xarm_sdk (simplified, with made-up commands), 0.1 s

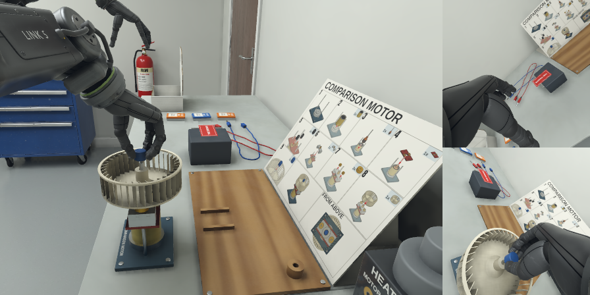R 438 -67 1045, 0 0 -100, 87 49 0, 12, tips 14 26 104, 19 51 106, 3 50 105, -11 44 102, -23 46 92. L 384 421 1169, 0 0 -100, -100 0 0, 81, tips 13 10 103, 18 -89 104, 3 -90 105, -11 -90 102, -24 -88 86. Base. Camera 487 -562 1266, 16 90 -40, 99 -16 4
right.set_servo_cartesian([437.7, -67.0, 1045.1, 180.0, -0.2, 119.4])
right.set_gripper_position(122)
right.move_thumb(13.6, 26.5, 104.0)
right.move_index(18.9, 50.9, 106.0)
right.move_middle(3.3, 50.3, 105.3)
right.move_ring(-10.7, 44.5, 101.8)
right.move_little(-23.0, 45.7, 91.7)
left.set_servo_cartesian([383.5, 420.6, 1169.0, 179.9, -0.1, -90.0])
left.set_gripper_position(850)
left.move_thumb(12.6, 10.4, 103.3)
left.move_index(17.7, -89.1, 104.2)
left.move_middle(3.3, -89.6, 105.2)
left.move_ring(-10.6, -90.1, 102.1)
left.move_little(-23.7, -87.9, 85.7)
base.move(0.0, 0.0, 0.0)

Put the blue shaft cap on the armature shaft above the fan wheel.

right.set_servo_cartesian([437.1, -67.1, 1040.6, 178.9, -0.7, 119.4])
right.set_gripper_position(0)
right.move_thumb(15.7, 40.3, 99.4)
right.move_index(17.6, 40.4, 102.5)
right.move_middle(3.1, 46.1, 103.6)
right.move_little(-22.9, 45.7, 91.7)
left.set_servo_cartesian([383.4, 420.7, 1169.0, 179.9, -0.1, -90.0])
base.move(-0.2, 0.0, 0.0)
